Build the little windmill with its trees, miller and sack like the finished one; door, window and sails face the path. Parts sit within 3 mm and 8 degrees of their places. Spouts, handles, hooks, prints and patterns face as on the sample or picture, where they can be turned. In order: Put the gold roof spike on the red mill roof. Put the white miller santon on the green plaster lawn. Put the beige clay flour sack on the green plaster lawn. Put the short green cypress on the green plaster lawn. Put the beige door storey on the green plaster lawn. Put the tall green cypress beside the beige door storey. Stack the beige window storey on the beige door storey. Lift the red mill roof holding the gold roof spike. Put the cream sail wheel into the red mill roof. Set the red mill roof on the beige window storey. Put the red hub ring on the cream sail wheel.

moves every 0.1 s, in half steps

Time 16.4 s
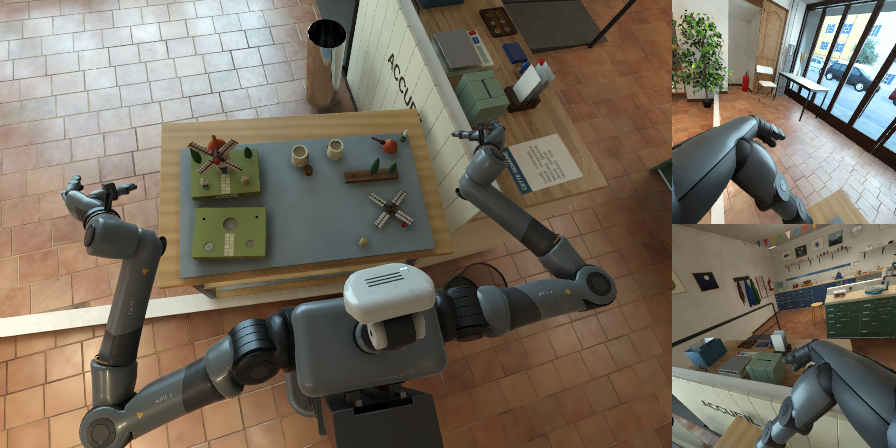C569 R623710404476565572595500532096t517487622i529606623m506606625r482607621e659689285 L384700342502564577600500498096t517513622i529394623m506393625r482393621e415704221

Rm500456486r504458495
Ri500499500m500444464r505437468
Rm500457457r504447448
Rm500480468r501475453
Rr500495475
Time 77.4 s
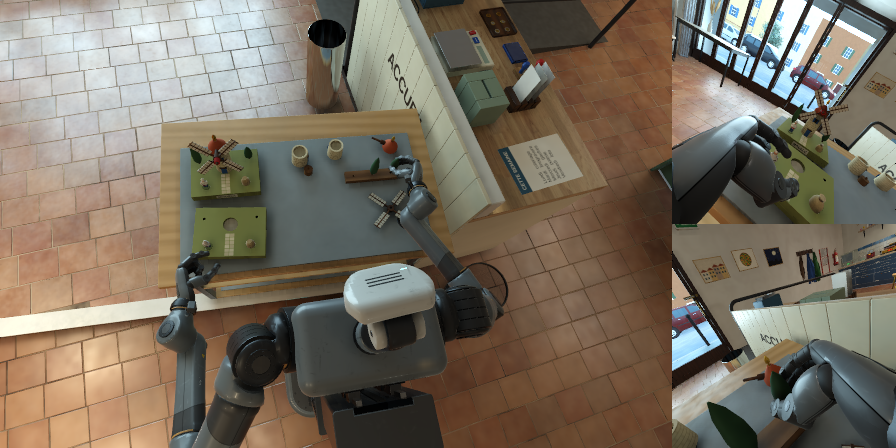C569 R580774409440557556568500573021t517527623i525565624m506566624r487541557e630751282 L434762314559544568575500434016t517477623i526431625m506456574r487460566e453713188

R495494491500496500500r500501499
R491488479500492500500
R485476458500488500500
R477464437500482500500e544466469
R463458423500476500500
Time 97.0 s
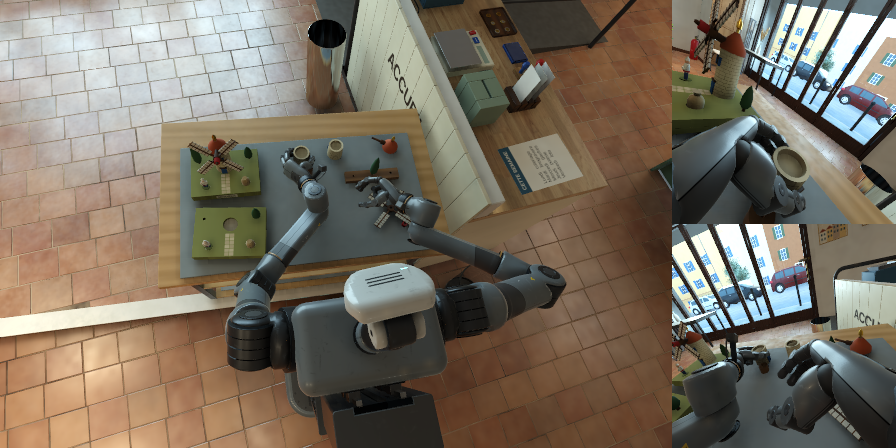C569 R547762372422562495494500600040t517518624i526576625m506575625r487540567e654717292 L498781418523548585597500474055t517492624i526422625m506421624r487460566e469755293

L500472500i500507499m500508498r500500497
L500474500t501485499i499509499m500511498r500500497
L499482498i499510499r500500497
Lr500500497
Lt501484498i499508499r500500497
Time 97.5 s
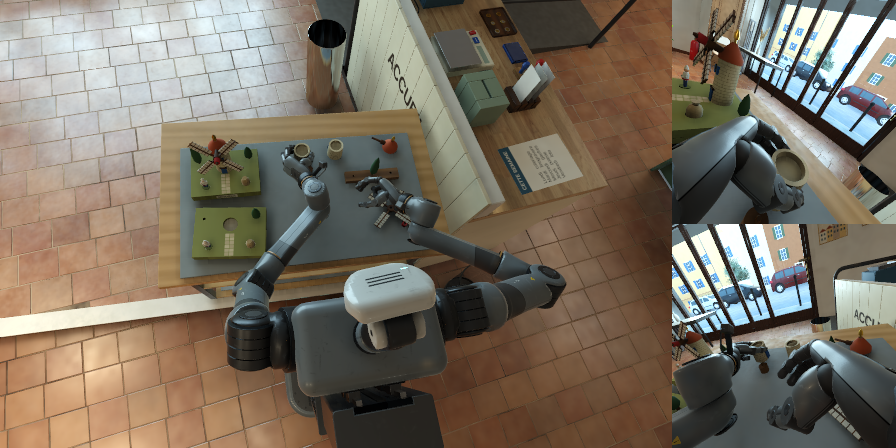C569 R547762372422562495494500600040t517518624i526576625m506575625r487540567e654717292 L498776418523548585597500474050t516490624i526425624m506423624r487460561e468754293

L500498500
Lr500499498
hold
hold
L500488497500502500500t502483499r500499499
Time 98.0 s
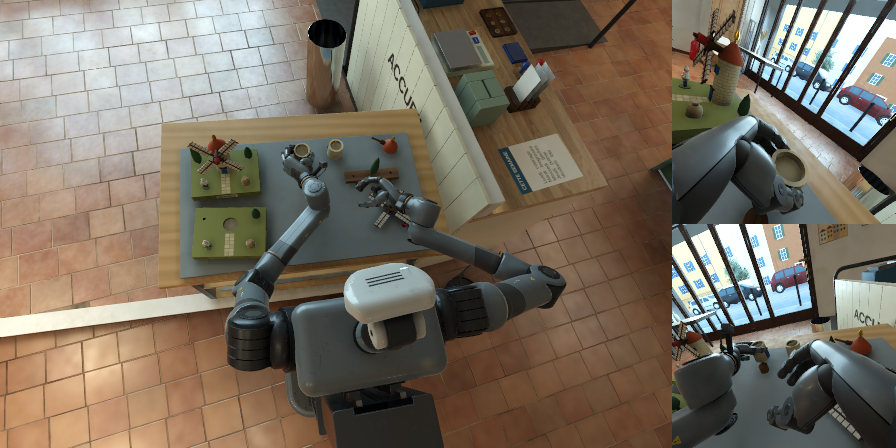C569 R547762372422562495494500600040t517518624i526576625m506575625r487540567e654717292 L498775418523549584597500474050t516491623i526425624m506423624r487459558e468754294

L499474498500506500500
L496446498500512500500
L495420496500518500500e466496496
L495396494500524500500e457490500
L494378495498528501500e452484507
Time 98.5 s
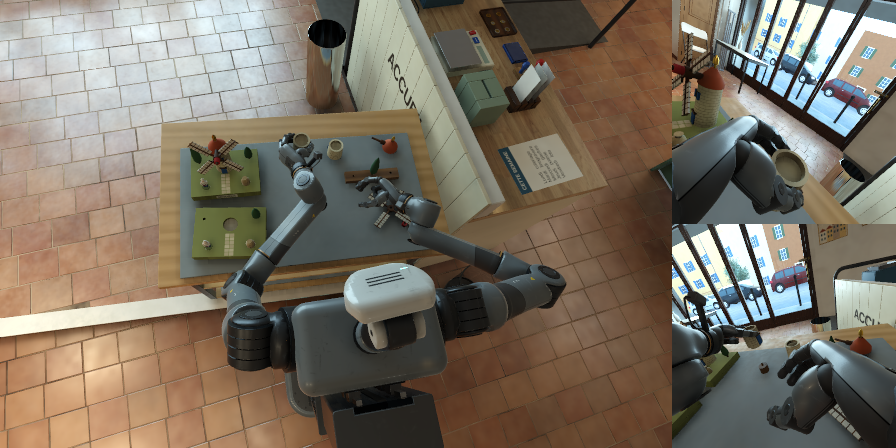C569 R547762372422562495494500600040t517518624i526576625m506575625r487540567e654717292 L497755417536549580591500459050t516491624i526425624m506423624r487458557e461753292

L494372495498530501500e452476517
L494374495498530501500e454468523
L491374495500530500500e454462526
L487380490500530500500e454458526
L474400477498528501500e446462509
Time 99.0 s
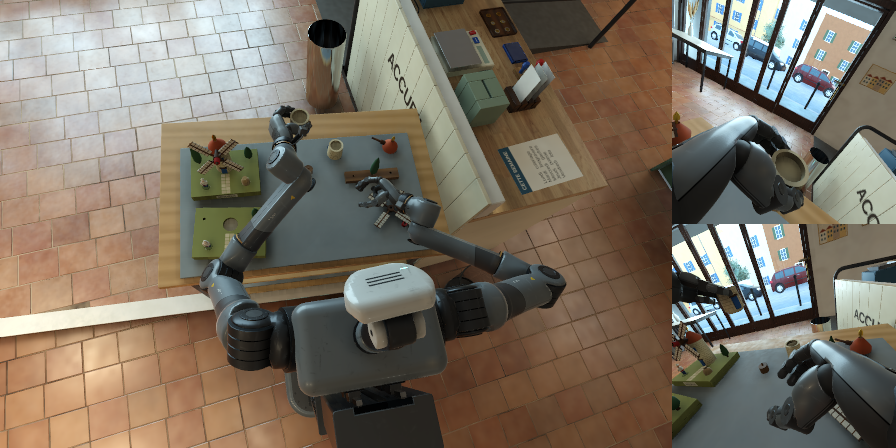C569 R548762373422562495494500600040t517518624i526576625m506575625r487540567e654717292 L494721414556550566576500435050t516491624i526425624m506423624r487458557e448744298

L460422458498530501500
L441456437497530500500
L428478420499528498500
L420492410500530500500
L418500407498530501500
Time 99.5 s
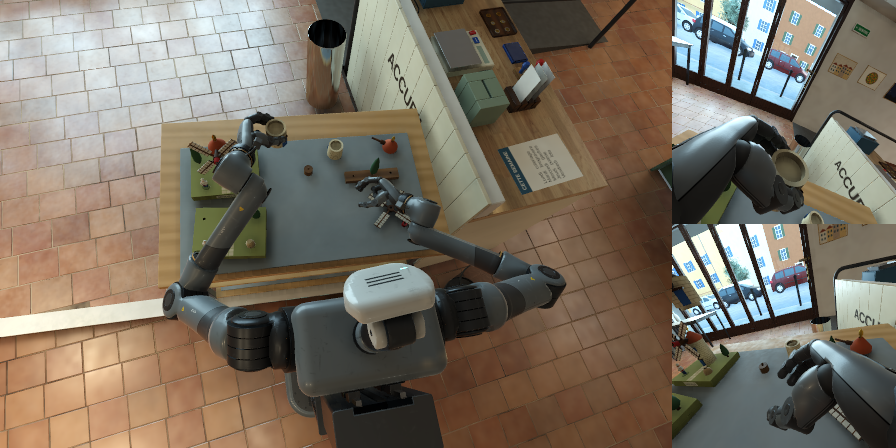C569 R547762372422562495494500600040t517518624i526576625m506575625r487540567e654717292 L476713394572551548555500417050t516491624i526425624m506423624r487458557e428739282

L415500407497530500500
L416500408497530500500
L416500408497530500500
L416502408497528500500
L419510416497528500500
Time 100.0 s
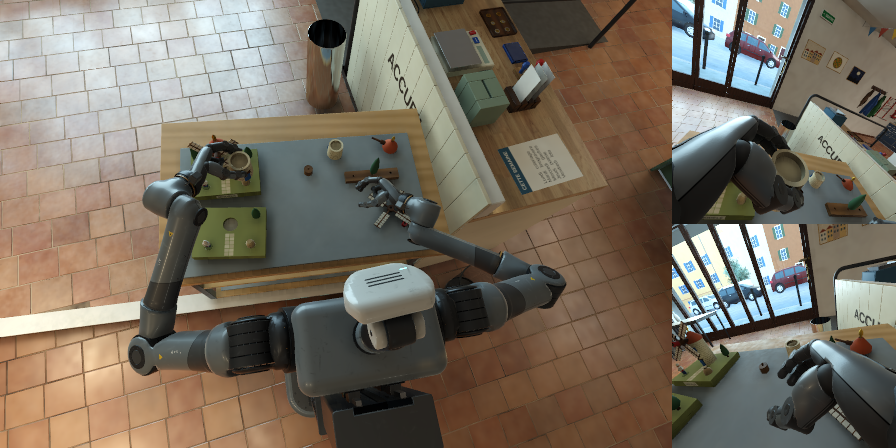C569 R547762372422562495494500600040t517518624i526576625m506575625r487540567e654717292 L454713368582552526531499405050t516491624i526425624m506423624r487458557e417732254

L425524426497530500500
L443550446497530500500
L459578463499530498500
L472606481497530500500
L484620492497530500500
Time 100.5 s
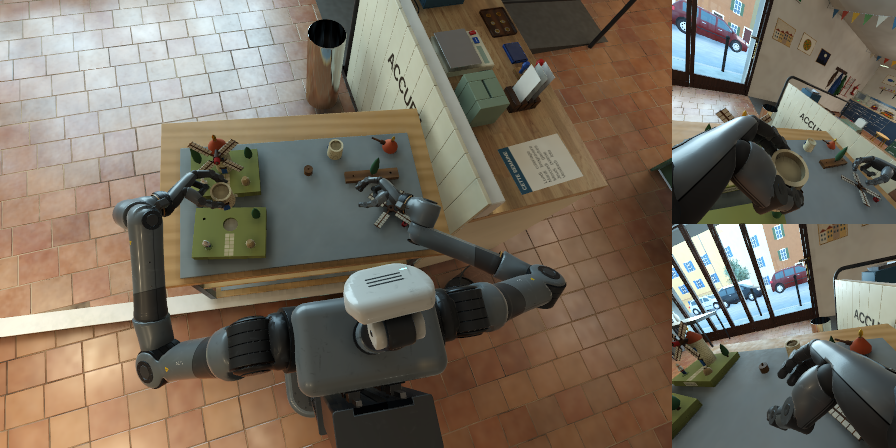C569 R547762372422562496494500600040t517518624i526576625m506575625r487540567e654717292 L443733355586552501502498400050t516491624i526425624m506423624r487458557e421736247

L490624497498530501500t503483498i500507499r500499499
L492624499498530501500
L494614499498526501500
L496602498498520501500
L496578498498514501500
